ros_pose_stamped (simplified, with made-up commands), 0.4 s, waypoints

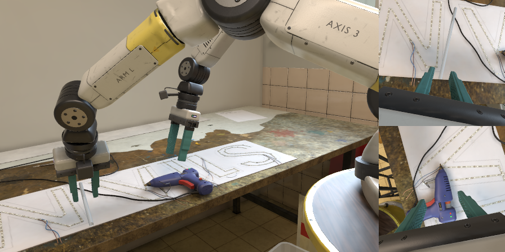R 610 -373 106, 23 18 -96, 63 -78 0, 72. L 781 -111 94, 25 -38 -89, -83 -56 1, 34. Camera 411 522 422, 16 -96 -24, -99 -16 -4
right_pose: {position: {x: 0.6102, y: -0.3735, z: 0.1061}, orientation: {x: -0.933, y: -0.329, z: -0.139, w: 0.049}}
right_gripper: {position: 0.0720}
left_pose: {position: {x: 0.7811, y: -0.1105, z: 0.0938}, orientation: {x: 0.860, y: -0.454, z: 0.205, w: 0.112}}
left_gripper: {position: 0.0340}

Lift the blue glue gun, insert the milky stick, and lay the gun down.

right_pose: {position: {x: 0.6280, y: -0.3611, z: 0.0220}, orientation: {x: -0.933, y: -0.329, z: -0.139, w: 0.049}}
left_pose: {position: {x: 0.8026, y: -0.1531, z: 0.0187}, orientation: {x: 0.860, y: -0.454, z: 0.205, w: 0.112}}
